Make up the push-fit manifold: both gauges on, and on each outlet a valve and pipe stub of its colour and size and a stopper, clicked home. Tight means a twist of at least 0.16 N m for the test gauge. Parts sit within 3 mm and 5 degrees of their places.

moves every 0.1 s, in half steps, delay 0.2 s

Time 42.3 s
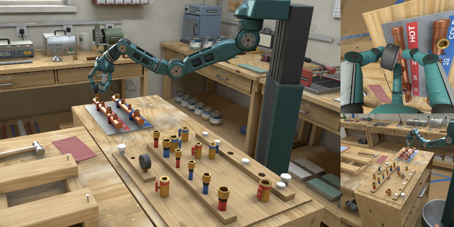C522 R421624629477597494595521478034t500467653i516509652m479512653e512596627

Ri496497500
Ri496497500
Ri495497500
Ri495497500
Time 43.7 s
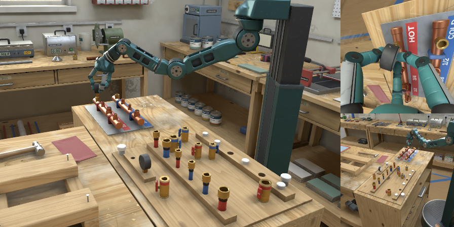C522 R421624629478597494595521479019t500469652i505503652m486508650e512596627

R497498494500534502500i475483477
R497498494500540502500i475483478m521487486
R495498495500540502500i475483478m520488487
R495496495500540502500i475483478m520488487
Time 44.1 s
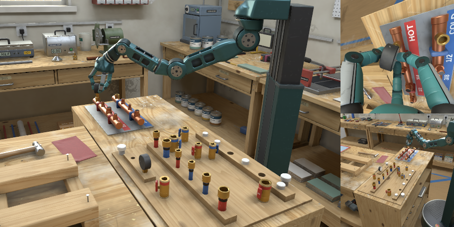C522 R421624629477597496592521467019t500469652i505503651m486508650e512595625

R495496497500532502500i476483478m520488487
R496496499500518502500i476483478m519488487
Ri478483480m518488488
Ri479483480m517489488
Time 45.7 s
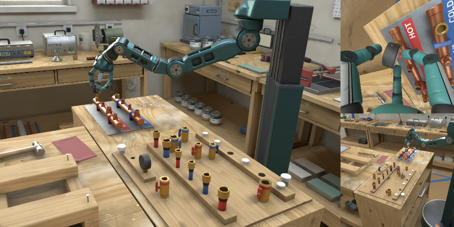C522 R420621628476597500585521452051t500455653i521512652m472516652e511593622

R508452553506504497500t500502500m502499501
R510464581507506495500t500504500
R513476593507506495500t500504500
R515482591505506495500t500504500
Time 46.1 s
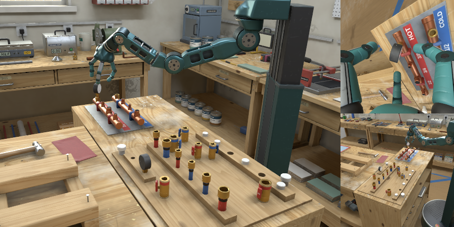C522 R421611635477597503584522451078t500449653i538522653m459523652e509588624

R518486586505504495500t500505500
R517490576507504495500
R515496565505504495500t500502500
R513502547504504497500
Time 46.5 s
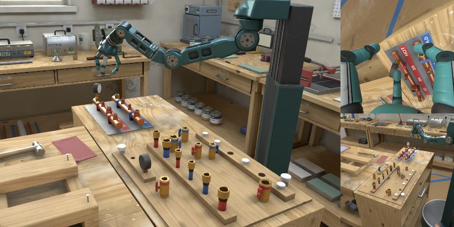C522 R424607654480598508583521448073t500454653i538522653m461522652e508585632

R508506529
R504506514502500500500
R501502504502500500500
hold
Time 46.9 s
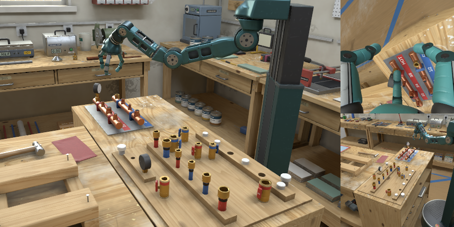C522 R426608662482598511582521447072t500456653i538522653m461522652e509585637

hold
hold
B500500502
B500500508
R500500500 B500500518
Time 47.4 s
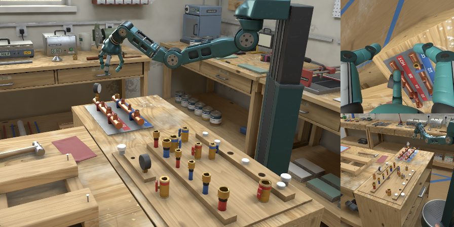C522 R426608663482598511582521447072t500456653i538522653m461522652e509585637

B500500528
R499500496 B500500538
B500500546
B500500554
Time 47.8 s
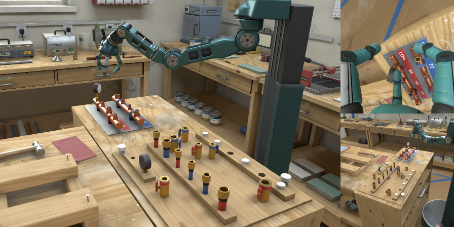C522 R424608653482598510585521452072t500456653i538522653m461522652e508585633

R500500498 B500500561
B500500568
B500500574
R502498498 B500500578
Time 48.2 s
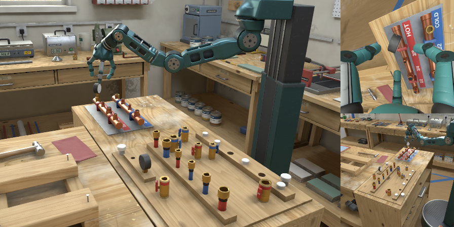C522 R422608622480598507592521466072t500456653i538522653m461522652e508585618

B500500582
B500500585
B500500586
B500500587
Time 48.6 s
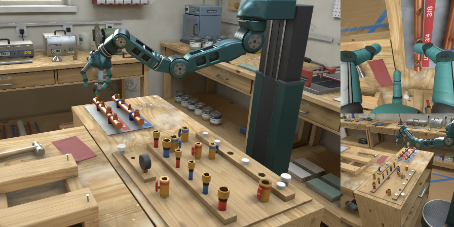C522 R427608580479598503597521488072t500456653i538522653m461522652e512585596

R500500500 B500500586
B500500584
B500500581
B500500577
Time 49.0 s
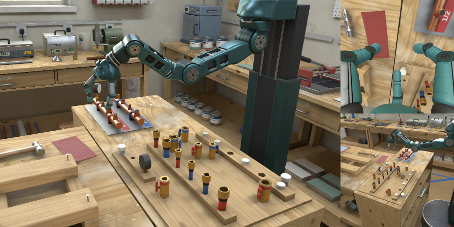C522 R444608537479598498597521512072t500456653i538522653m461522652e522585573

B500500572
B500500565
B500500559
R498500502 B500500551
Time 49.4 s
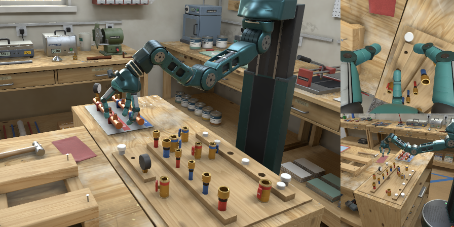C522 R466608503480598493592521532072t500456653i538522653m461522652e535585555

B500500543
R498500502 B500500533
B500500524
R498500502 B500500514
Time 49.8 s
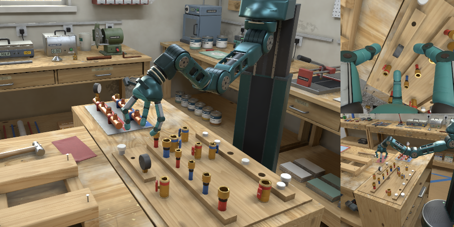C522 R484608485481598491587521545072t500456653i538522653m461522652e546585544

R496500503
hold
hold
hold
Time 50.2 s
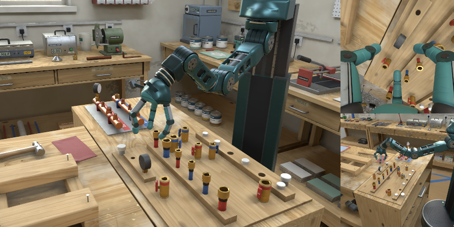C522 R489608481482598490585521548072t500456653i538522653m461522652e550585542

hold
R500512500
R500526498
R498542498
R498550498500502500500
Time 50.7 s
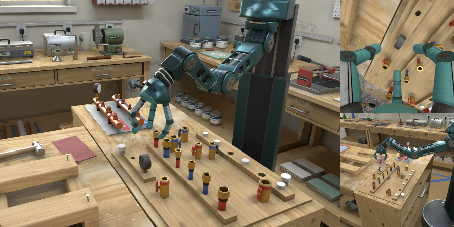C522 R489608481482598490585521548072t500456653i538522653m461522652e550586542

R500552500
R502548500
R502534500
R500522500
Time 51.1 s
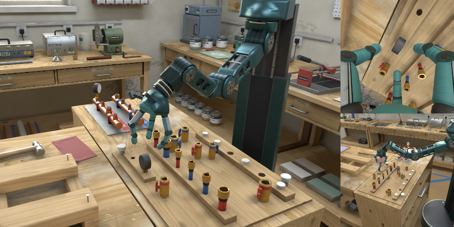C522 R488618481482598490586521547072t500456653i538522653m461522652e551590543

hold
hold
R500500500
hold
